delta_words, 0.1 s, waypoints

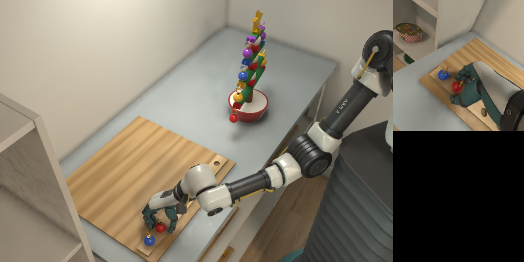R -111 1039 650, -8 97 -24, -95 0 31, 48, tips 15 15 124, 21 78 126, 4 78 126, -12 79 121, -28 81 110. Base. Camera 1074, 0 70 71, 100 0 0

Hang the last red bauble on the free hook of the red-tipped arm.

R right 0 cw 1 close 7t500506500i500493500m500494500r500494500l500496500 B500500500
